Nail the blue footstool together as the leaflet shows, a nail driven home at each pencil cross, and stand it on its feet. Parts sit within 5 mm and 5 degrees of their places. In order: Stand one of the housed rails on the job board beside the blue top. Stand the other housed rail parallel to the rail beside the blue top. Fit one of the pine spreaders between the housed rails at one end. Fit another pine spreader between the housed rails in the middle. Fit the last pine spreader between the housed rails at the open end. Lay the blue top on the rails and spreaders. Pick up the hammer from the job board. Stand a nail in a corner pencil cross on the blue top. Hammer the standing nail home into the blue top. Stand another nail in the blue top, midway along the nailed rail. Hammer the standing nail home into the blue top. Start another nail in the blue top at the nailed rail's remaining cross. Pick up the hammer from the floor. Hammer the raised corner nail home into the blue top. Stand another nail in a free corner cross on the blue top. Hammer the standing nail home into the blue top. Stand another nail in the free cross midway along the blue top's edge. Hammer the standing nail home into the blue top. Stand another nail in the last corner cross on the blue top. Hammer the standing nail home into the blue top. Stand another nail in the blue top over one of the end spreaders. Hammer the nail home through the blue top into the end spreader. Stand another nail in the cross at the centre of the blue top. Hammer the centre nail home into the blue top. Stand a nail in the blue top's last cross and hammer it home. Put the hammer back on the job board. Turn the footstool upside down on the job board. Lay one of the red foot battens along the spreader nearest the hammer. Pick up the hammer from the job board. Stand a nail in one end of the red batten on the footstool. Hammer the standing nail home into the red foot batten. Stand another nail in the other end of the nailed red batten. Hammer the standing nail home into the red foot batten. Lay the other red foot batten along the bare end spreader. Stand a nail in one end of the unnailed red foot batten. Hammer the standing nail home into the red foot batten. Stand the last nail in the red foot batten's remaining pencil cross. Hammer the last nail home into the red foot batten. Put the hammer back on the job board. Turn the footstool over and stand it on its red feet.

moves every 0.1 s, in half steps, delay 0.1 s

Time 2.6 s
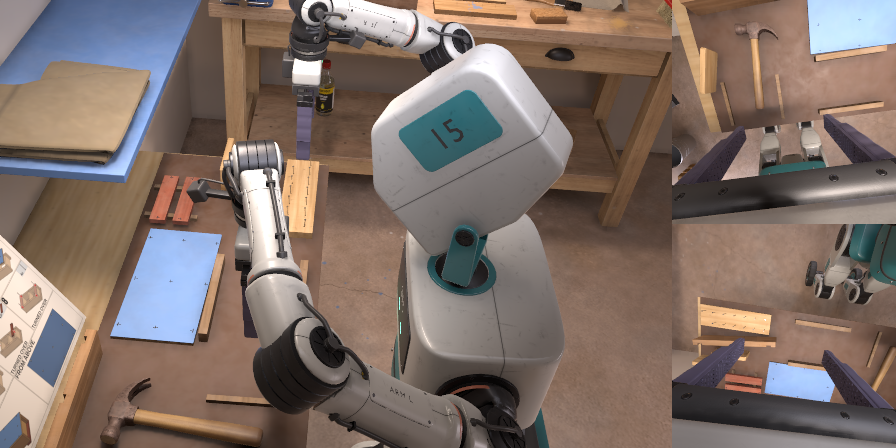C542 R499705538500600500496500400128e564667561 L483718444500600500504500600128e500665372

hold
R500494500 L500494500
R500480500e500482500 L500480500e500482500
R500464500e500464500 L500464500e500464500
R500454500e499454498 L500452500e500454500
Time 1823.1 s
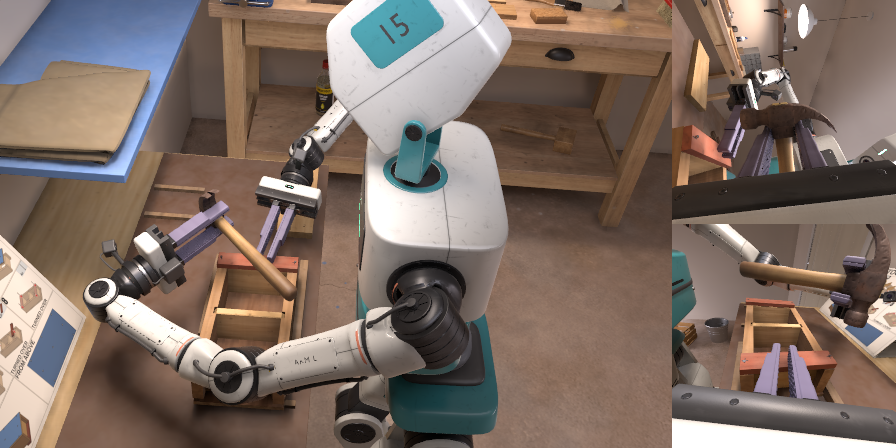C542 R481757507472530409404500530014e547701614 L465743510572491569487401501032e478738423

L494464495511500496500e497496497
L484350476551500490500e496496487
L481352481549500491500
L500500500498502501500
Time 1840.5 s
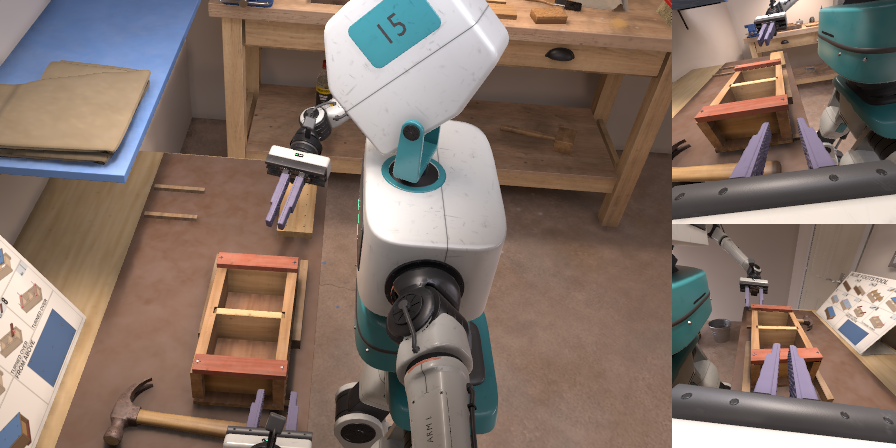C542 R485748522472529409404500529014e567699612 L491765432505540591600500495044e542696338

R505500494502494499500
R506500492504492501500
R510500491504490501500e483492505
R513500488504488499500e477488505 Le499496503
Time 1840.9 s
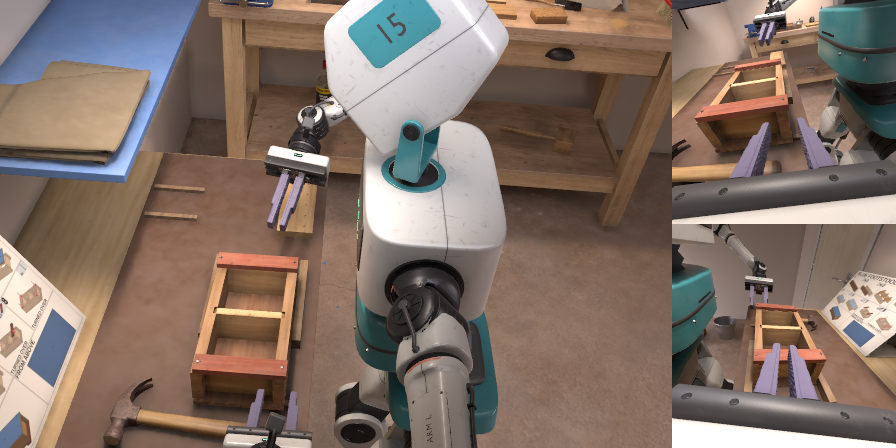C542 R487748520478532408403499523014e565698613 L491765432505540591600500495044e542696338

R512502486504486499500e472490505 L500502500e499498503
R514500483504484499500e470496505 Le504506499
R516498478504482499500e471500503
R519498475504480501500e468504504
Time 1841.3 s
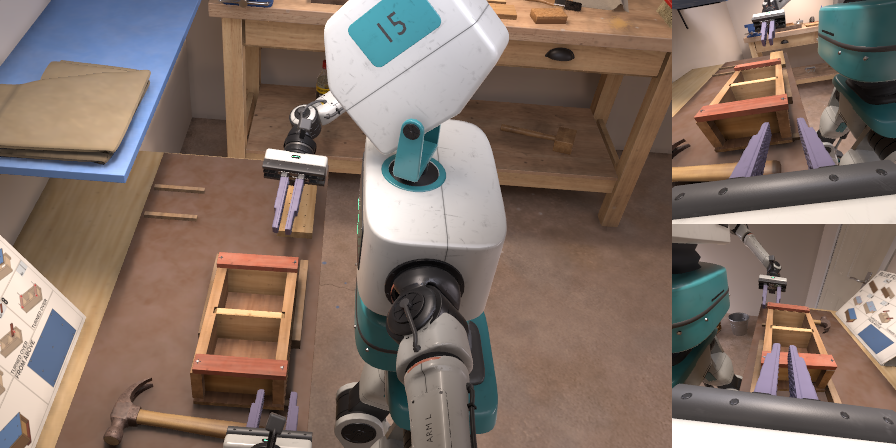C542 R490748516489535407401500512014e558697614 L491765432504540591600500495044e542697338

R521498474503478501500e463502503 Le498500501
R521496472500478500500
R522496470500478500500
R522492470500478500500e462518499
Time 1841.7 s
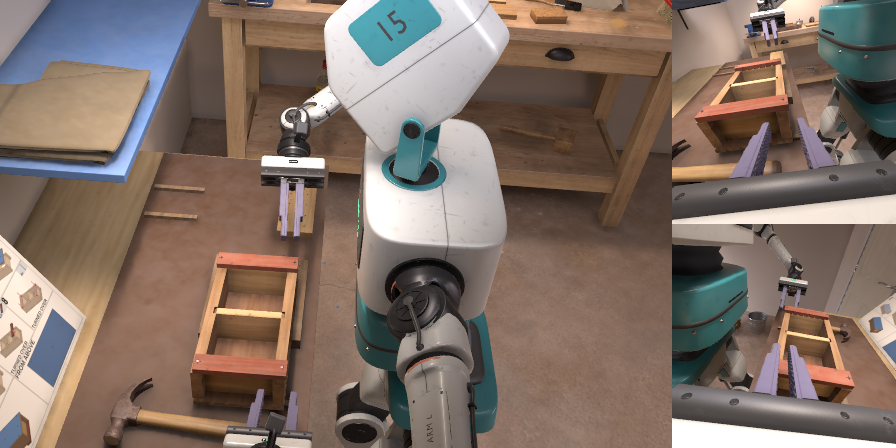C542 R494747510504536407400499495014e550699614 L491765432505540591600500495044e542696338

R524490469498478501500e463522497
R522488470494480502500e467522496 Le497496499
R520486471492482502500
R519486473492484502500
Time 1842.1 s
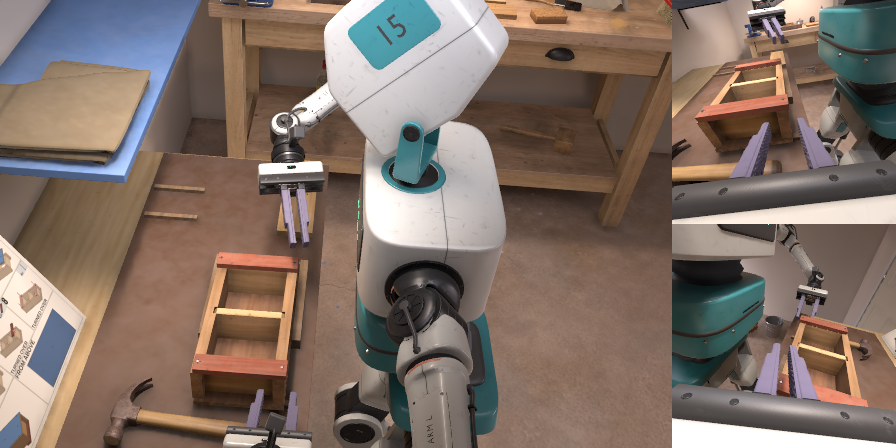C542 R499744504518533407402498480014e542703614 L492765432505540591600500495044e542696338

R514484477492486502500e491566490
R510482480492488502500e501582489
R509482482490492501500e508590485
R502478487486494502500e515592483
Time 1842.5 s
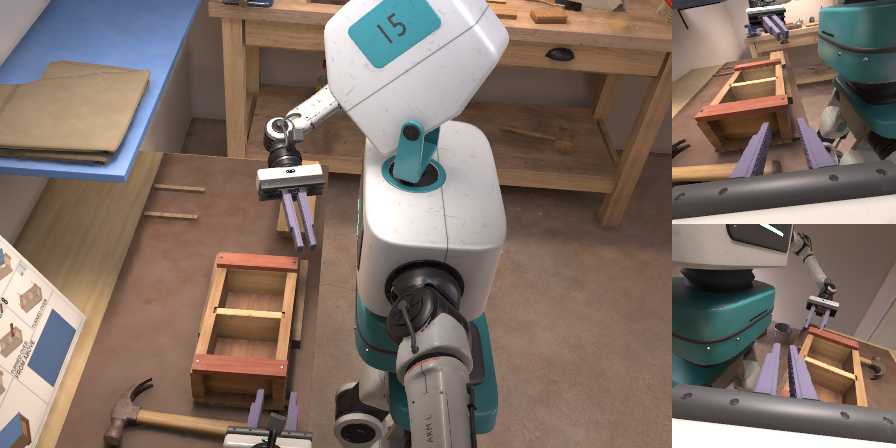C542 R502742499526529408404495472014e539713612 L491765432504540591600500495044e542696338

R498480494486500502500e523582480
R494486502490504501500e526560483
R492488507492506501500e526550483
R489492512494508500500e529548480
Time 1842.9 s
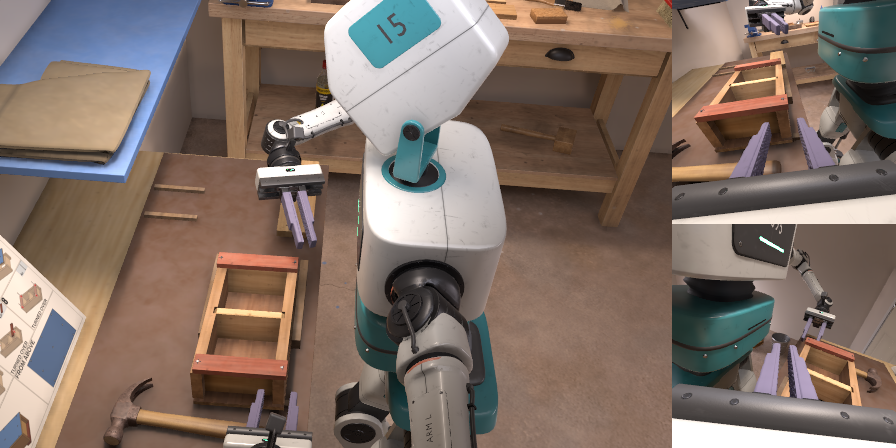C542 R501738499524522405404492474014e545727608 L491765432504540591600500495044e542696338

R488496516496510499500e536544480
R488500521496512499500e540538481
R487504525497514497500e543532482
R488508529499514496500e543526482
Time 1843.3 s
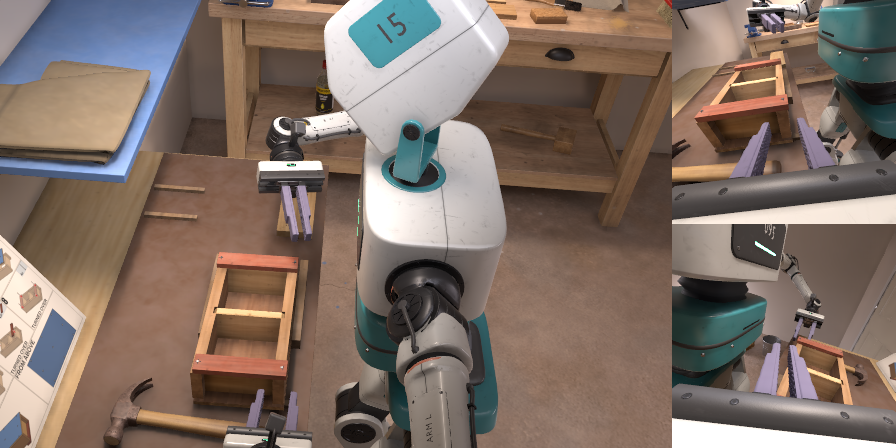C542 R498738504515519403402492483014e554736604 L491765432504540591600500495044e542696338

R491510530501514496500e543522482
R491512530503514495500e543518484
R493512532503514495500e539512485
R495512531503514497500e538508486
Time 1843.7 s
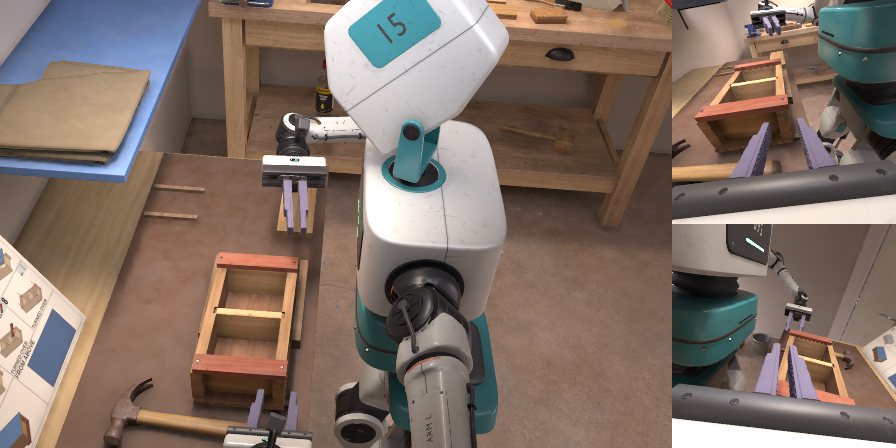C542 R496740511505519402400496494014e563739601 L491765432504540591600500495044e542696338

R496512528503512497500e534506487
R497512524503510495500e529502491
R498510521503508495500e523500493
R499508517503506497500e519500494
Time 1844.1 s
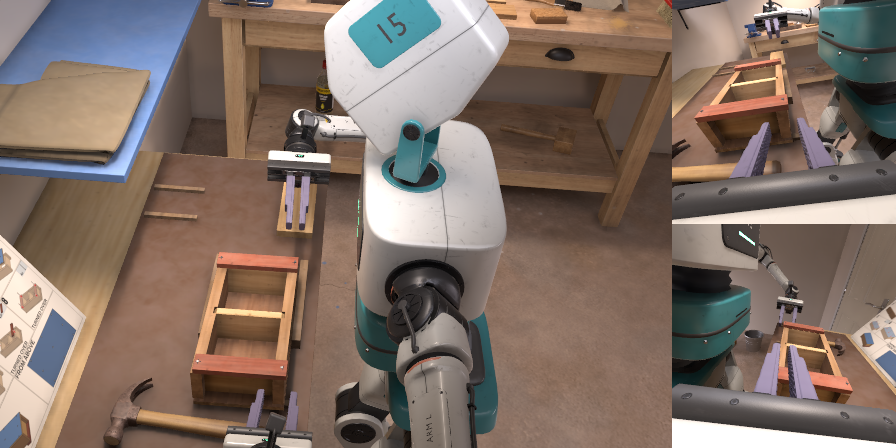C542 R496743517497521402400499502014e570740598 L491765432504540591600500495044e542696338

R500506513503506497500e513500496
R500504506
hold
hold
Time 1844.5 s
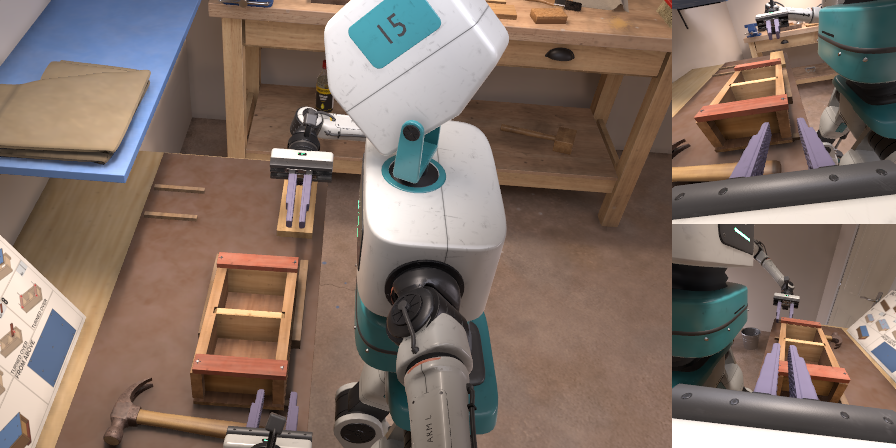C542 R495744518495523403400500505014e572740598 L491765432504540591600500495044e542696338

hold
R502526499500500500508
R502556499500500500522
R501582502
R501594502501500502529
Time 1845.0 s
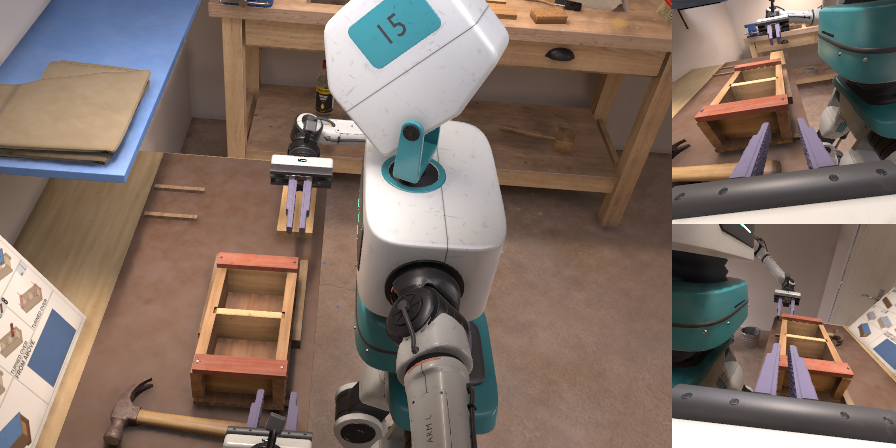C542 R496752518495522403400500505026e573743595 L491765432504540591600500495044e542696338

R500586500
R500566500
R500536500
hold
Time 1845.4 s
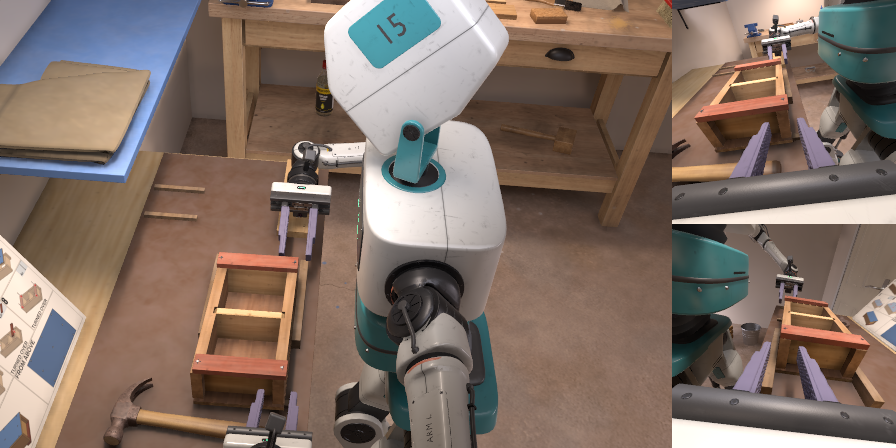C542 R496768518495522403400500505044e574747591 L491765432504540591600500495044e542696338

hold
R500500500
hold
hold
Re502500499 Le506508500
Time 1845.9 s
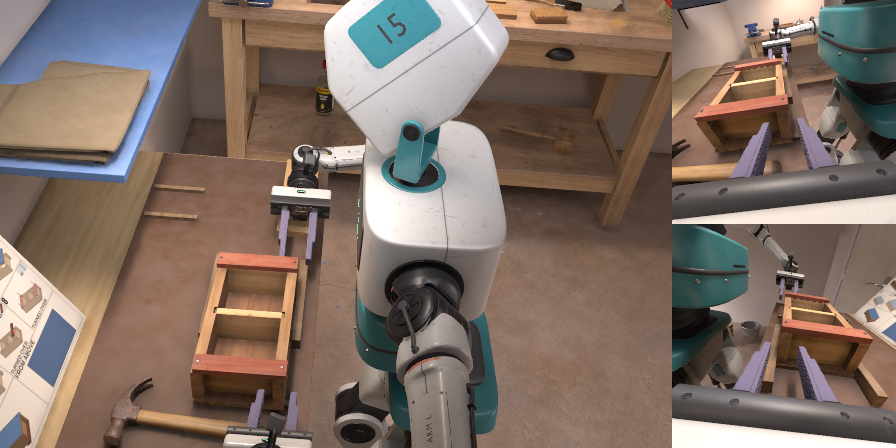C542 R496769518495523403400500505044e574747591 L491765432504540591600500495044e542696338

hold
hold
Re502500499 Le506508500
hold
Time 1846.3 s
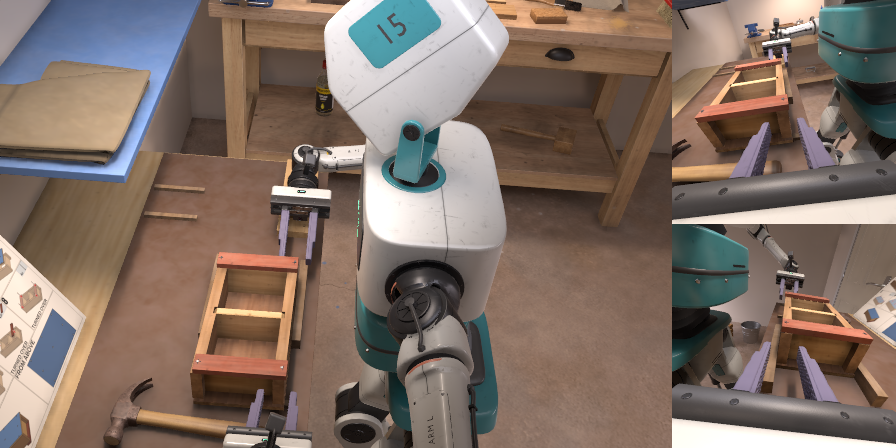C542 R496769518495523403400500505044e574747591 L491765432505540591600500495044e543698338

Re500500500 Le506510500
hold
Le505508503
hold
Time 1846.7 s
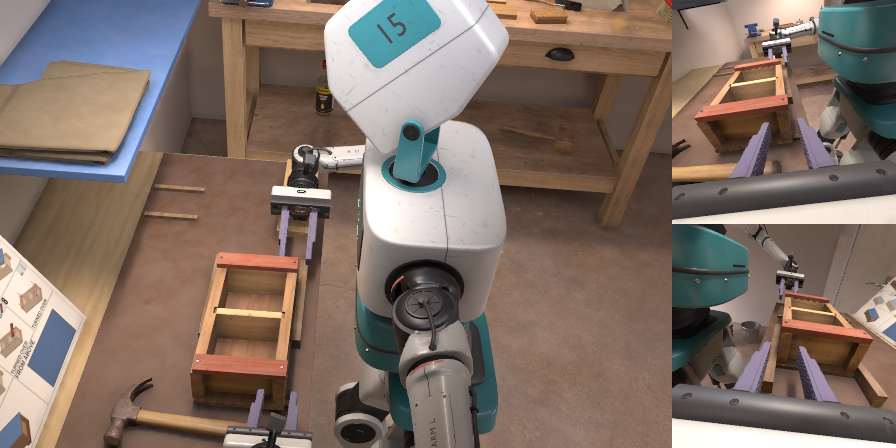C542 R496769518495523403400500505044e574748591 L491765432505540591600500495044e544699338

Re499502498 Le508512499
Re497492503
Re501492504 Le509514501
hold
